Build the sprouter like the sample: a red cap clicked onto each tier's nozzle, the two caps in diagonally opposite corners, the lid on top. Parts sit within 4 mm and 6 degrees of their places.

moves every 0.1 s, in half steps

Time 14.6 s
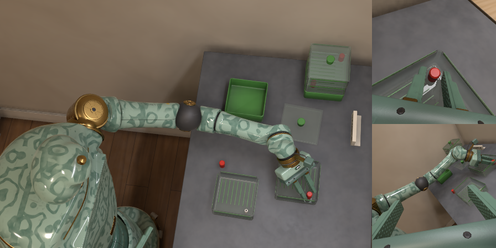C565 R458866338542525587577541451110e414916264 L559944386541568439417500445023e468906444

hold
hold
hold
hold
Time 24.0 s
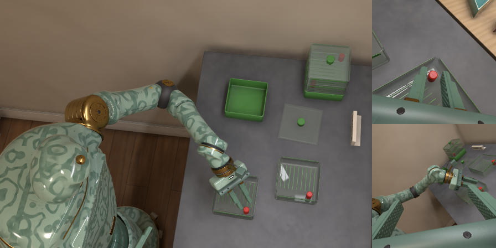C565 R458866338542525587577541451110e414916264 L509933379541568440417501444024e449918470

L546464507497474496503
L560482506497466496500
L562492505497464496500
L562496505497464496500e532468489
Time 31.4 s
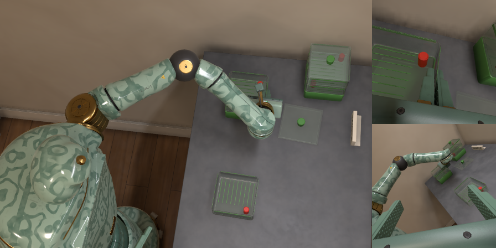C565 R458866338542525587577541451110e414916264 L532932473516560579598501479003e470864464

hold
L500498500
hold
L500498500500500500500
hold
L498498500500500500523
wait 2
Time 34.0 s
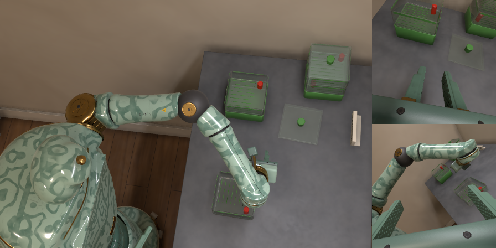C565 R458866338542525587577541451110e414916264 L522922413516562577598501480029e475858425

L482520393496502499500
L483522399
L485522411498500500500
L488522435
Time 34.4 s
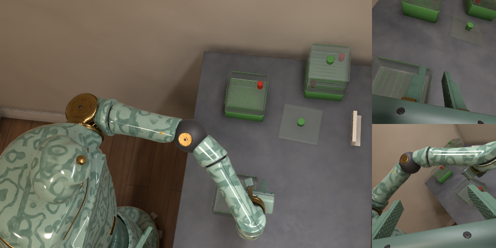C565 R458866338542525587577541451110e414916264 L518927392516564576598500479029e472865407

L491518459
L496510482
hold
L500498500
hold
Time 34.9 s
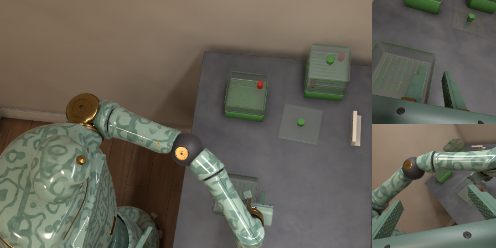C565 R458866338542525587577541451110e414916264 L517930386516564575598500479029e470868401

L500500500
L501514504498500498500
L501528506
L502542508
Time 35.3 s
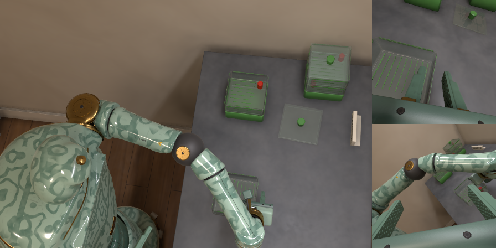C565 R458866338542525587577541451110e414916264 L517934387516565575598500479029e470870402

L504548507
L501542506
L501532504
L500518502
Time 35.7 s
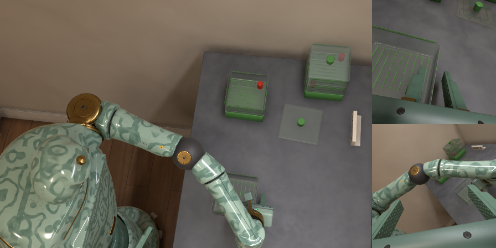C565 R458866338542525587577541451110e414916264 L518942388516565575598500479029e470877401

hold
hold
hold
L498498500500500500471
hold
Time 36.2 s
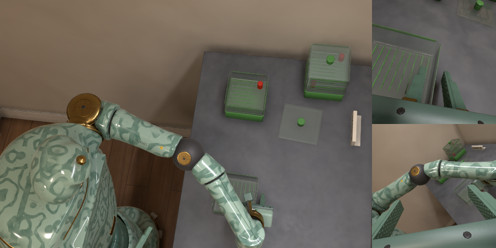C565 R458866338542525587577541451110e414916264 L518942388516565575598500479011e470877401

hold
hold
L500490500
L502474502
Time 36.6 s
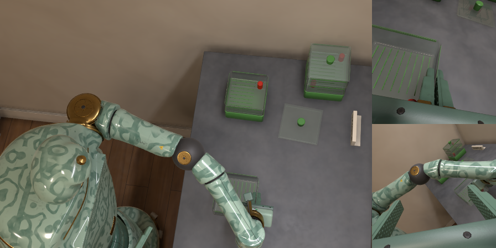C565 R458866338542525587577541451110e414916264 L518941388516565575598500479002e470877401

L512450508500504498500
L522430516500508500500
L529420531500516502500
L530420547500526502500
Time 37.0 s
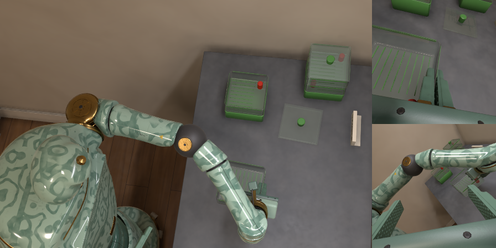C565 R458866338542525587577541452110e414916264 L523927392523564573595500470002e472866407

L527428560500534500500
L519442563500536500500e510440604
L515454562500536500500
L510462559500536502500
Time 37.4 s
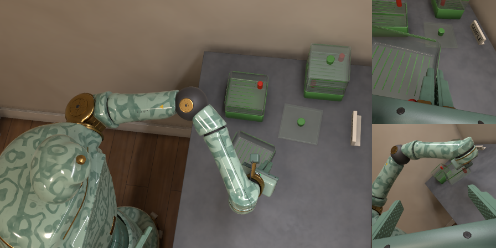C565 R458866338542525587577541452110e414916264 L528916405542565564584499446002e474853428

L507470560502536502500
L505474560502538500500
L502478559500538500500
L500482557500536502500
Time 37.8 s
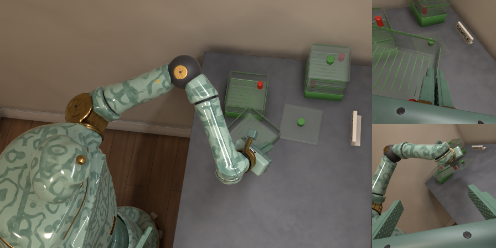C565 R458866338542525587577541452110e414916264 L529910418558564550566499425002e471847449

L500484557500536502500
L498486558500536500500
L495490556500536500500
L492494557502536500500
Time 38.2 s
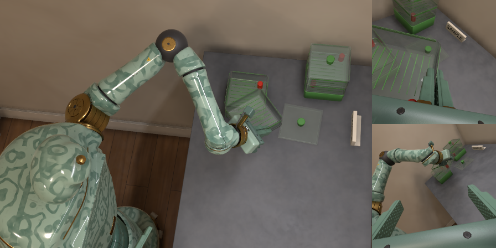C565 R458866338542525587577541452110e414916264 L529908430569564533543499410002e462847471

L491494555502538500500
L489496553500538500500
L487500556500538500500
L483504555500536500500
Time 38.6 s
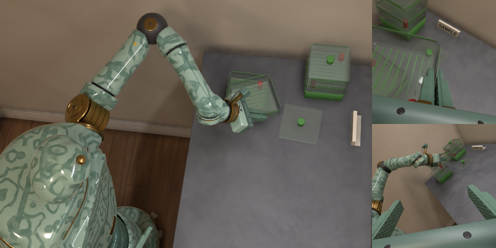C565 R458866338542525587577541452110e414916264 L527908441576564513517500401002e448854491

L481506553500536500500e412566578
L476510552500538500500e406572567
L470516553500536500500
L463522547500532500500
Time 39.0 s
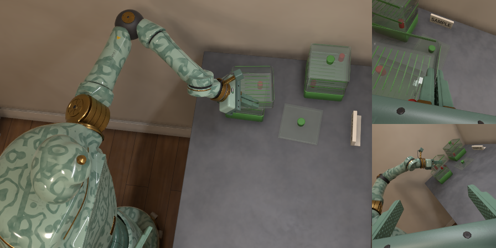C565 R458866338542525587577541451110e414916264 L522911452576564492490499400002e429868505

L462528535502524500500
L467528519502516500500
L477520507
L490508502500502500500
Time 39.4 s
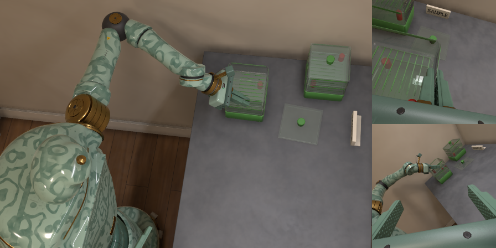C565 R458866338542525587577541451110e414916264 L516916456575565485481500402002e417875509

hold
hold
hold
L500506502504500499500
L503516504506502501500
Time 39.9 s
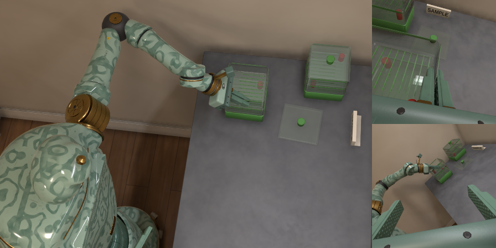C565 R458866338542525587577541451110e414916264 L516917456575565486480501402002e417875509

L503520504
L500516502
L498508500
hold
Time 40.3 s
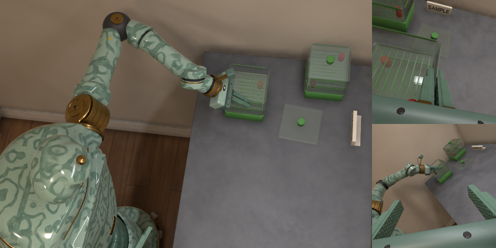C565 R458866338542525587577541451110e414916264 L516919457575565486479502402002e418875509

hold
hold
L500498500
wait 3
L498500500500500500523
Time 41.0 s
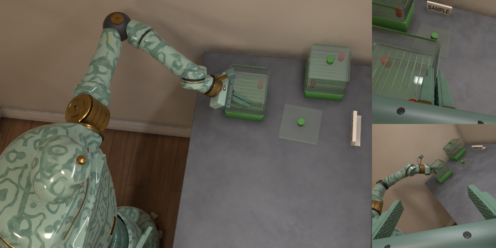C565 R458866338542525587577541451110e414916264 L516919457575565486479502402002e418875509

hold
hold
hold
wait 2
L496484501
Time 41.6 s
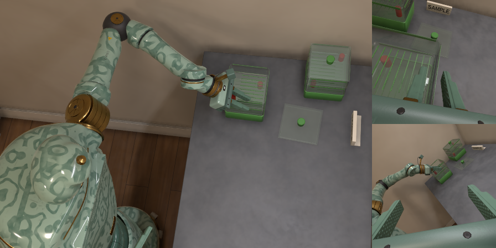C565 R458866338542525587577541451110e414916264 L516919457575565486479502402025e418875509

L494464501
L490440502
L492424502502498498503
L510428498502486498500
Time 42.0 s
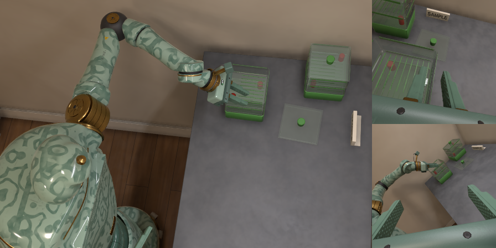C565 R458866338542525587577541451110e414916264 L515909457575565486480502402029e416875509

L534442495500472500503
L549468492500464500500
L552488493500462498503
L550504496502462498500
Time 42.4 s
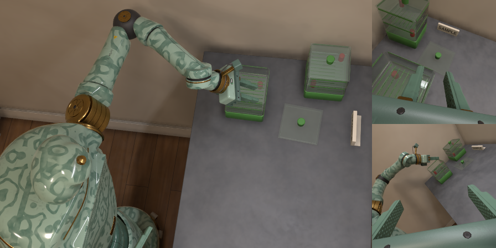C565 R458866338542525587577541451110e414916264 L524901456577564504503502400035e429867505

L550510496502462498503
L550516494502462498500
L547520492502462498500
L547524492501462496500
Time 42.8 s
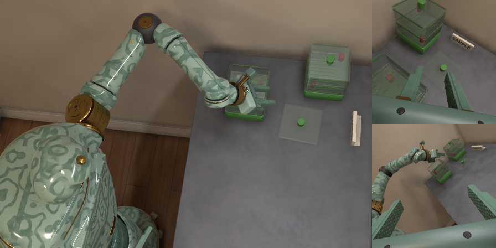C565 R458866338542525587577541451110e414916264 L534904454574563525530503405038e445861495

L547526492499462496505
L547530492500462498500
L545532492502462498503
L545538492502462498500e562502417
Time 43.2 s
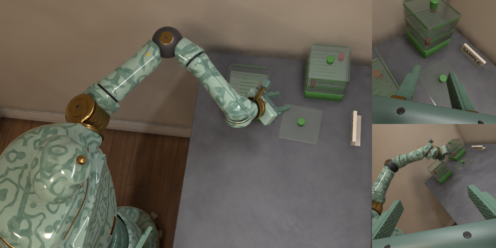C565 R458866338542525587577541451110e414916264 L544911452565561544555501417046e460860480

L545542492500462498500e560504408
L548548494500462498500e555516403
L545554492502464498500
L539566492502468498500e542550399
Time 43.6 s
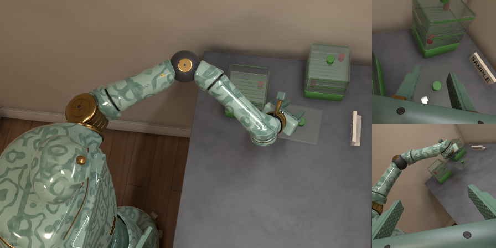C565 R458866338542525587577541451110e414916264 L554921451551560561576501435046e471864460

L533568493500472498500e529556406
L522556495500482498500
L510542498500492500500
L502520502
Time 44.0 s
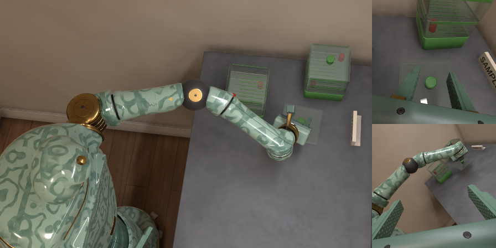C565 R458866338542525587577541451110e414916264 L559933449542560568585500447046e476874445

L498506502
hold
hold
L502510502
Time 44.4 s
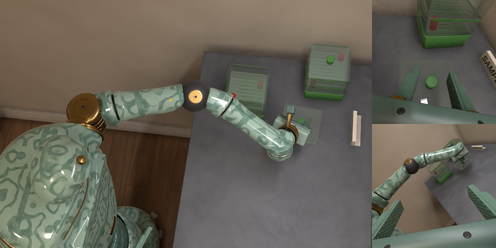C565 R458866338542525587577541451110e414916264 L559934449542560568585500447046e476875445

L507524503
L507538505
L507542505
L503538504
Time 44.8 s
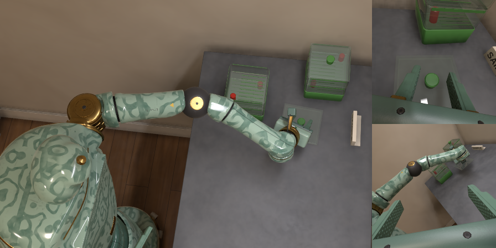C565 R458866338542525587577541451110e414916264 L560941450542560568585500447046e476881441

L500528502
L500514502500500498500
hold
hold
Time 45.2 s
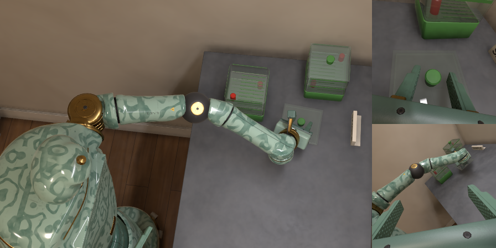C565 R458866338542525587577541451110e414916264 L561946451543560568585500447046e476884440

hold
L498498500500500500460
L498498500500500500460
L500498500500500500460
L500498500500500500490
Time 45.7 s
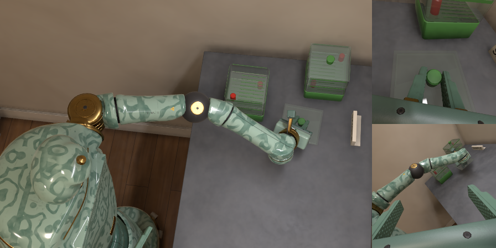C565 R458866338542525587577541451110e414916264 L561945451543560568585500447024e476884440

L498490498500500500490
L495474497500500500490
L492454491
L486434481
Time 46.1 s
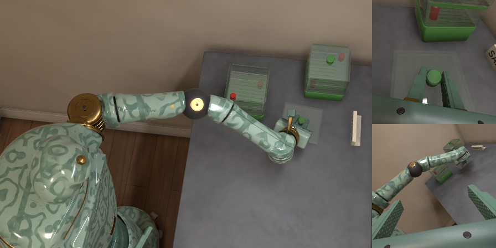C565 R458866338542525587577541451110e414916264 L560941450543560568585500447024e476880442

L480416474
L473406471
L468402474
L464402475
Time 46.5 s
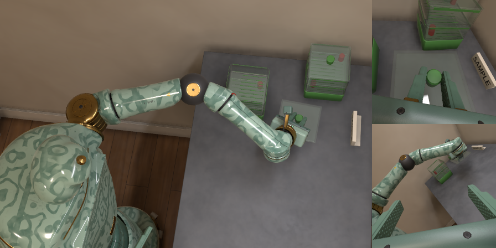C565 R458866338542525587577541451110e414916264 L555922444543560567584499446024e475865447

L459402482500498502500
L452404488500496502500
L444406497
L435412510500496500500
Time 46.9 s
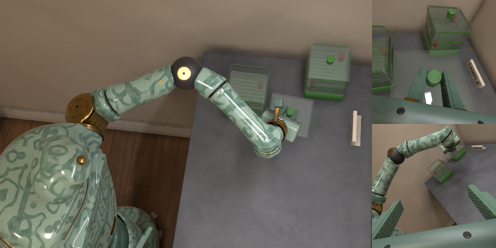C565 R458866338542525587577541452110e414916264 L546902441542560568585500447024e471850452

L428430525498496500500
L421446543498496500500
L418470558500494502500
L421494572500494502500
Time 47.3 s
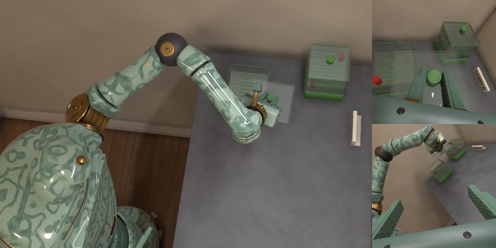C565 R458866338542525587577541452110e414916264 L530891449541560569586499449024e462839466

L431518578500494502500
L442536582
L454548575500496500500
L469554566500496500500
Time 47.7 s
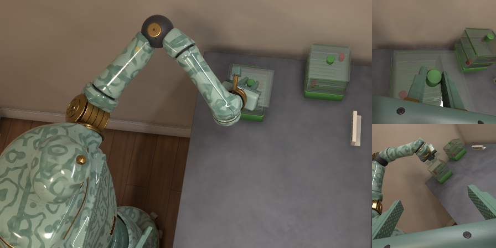C565 R458866338542525587577541452110e414916264 L518897466539560570588499452024e452842481

L484550552
L495540536
L500524518
L500510508
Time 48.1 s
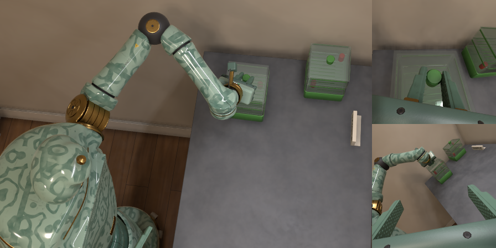C565 R458866338542525587577541451110e414916264 L517906474538560570588500453024e450848487

hold
hold
hold
L502508500
L506518501
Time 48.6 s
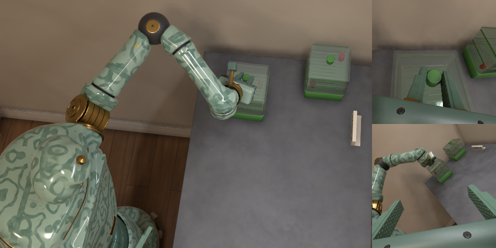C565 R458866338542525587577541451110e414916264 L517907474538560570588500453024e450849487

L504520501
L502516500
L498510498
hold
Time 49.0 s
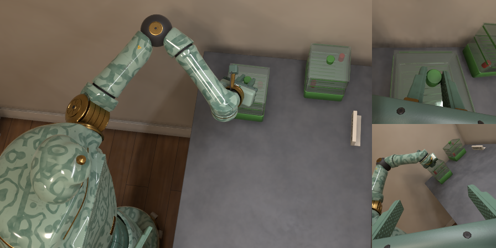C565 R458866338542525587577541451110e414916264 L518910474538560570588499453024e451850486

L498502500
hold
L500500500
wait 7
L500498500500500500516
hold
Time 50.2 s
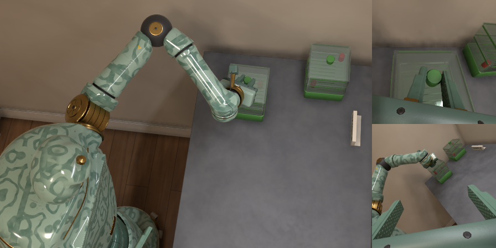C565 R458866338542525587577541451110e414916264 L518910474538560570588499453026e451850486

hold
L498500500
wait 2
L500496500
L497486496
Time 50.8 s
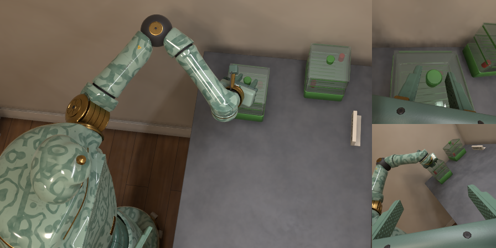C565 R458866338542525587577541451110e414916264 L518910474538560570588500453040e451850486

L492474493500500500509
L483458489
L472446485500500500527
L457440482
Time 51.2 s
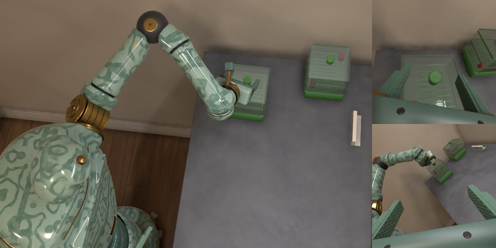C565 R458866338542525587577541451110e414916264 L514900472538560570588499453077e449846487

L445442481500500500523
L441450482
L445458483500500500510
L458470486
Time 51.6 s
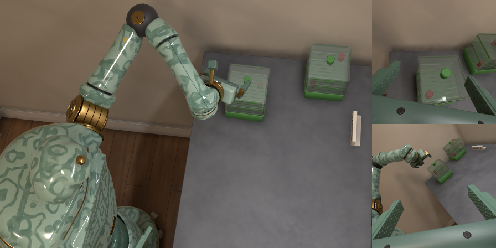C565 R458866338542525587577541452110e414916264 L502890468539560570588499452110e443840489

L472480492
L485490497502498502500
L494496499
hold
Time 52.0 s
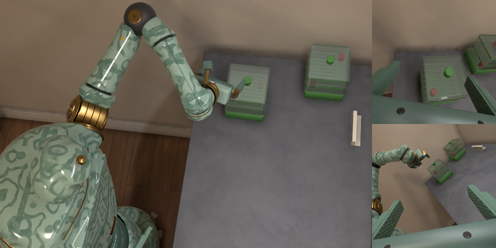C565 R458866338542525587577541451110e414916264 L499889467538560571588500453110e441837489

hold
hold
hold
hold
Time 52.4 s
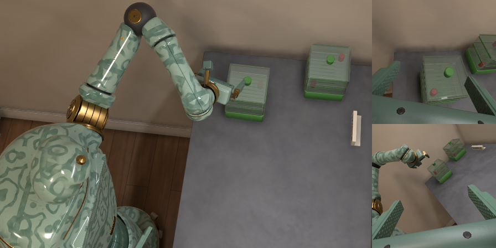C565 R458866338542525587577541451110e414916264 L499889467538560571588500453110e441837488

hold
hold
hold
hold
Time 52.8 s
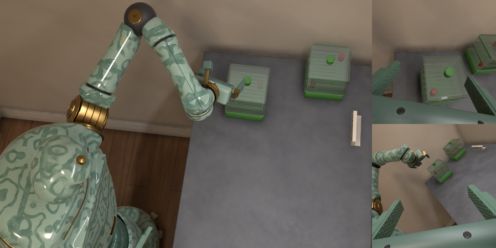C565 R458866338542525587577541451110e414916264 L499889467538560571588500453110e441837488

done
